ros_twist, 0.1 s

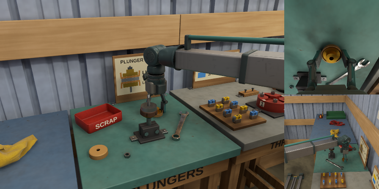R 420 -755 9, 0 0 -100, -100 -8 0, 56. Camera 743 -51 401, -33 -87 -38, -93 36 -2

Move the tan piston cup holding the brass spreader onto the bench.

twist: {linear: {x: 0.006, y: 0.000, z: -0.006}, angular: {x: 0.00, y: 0.00, z: 0.00}}
gripper: {position: 0.052}
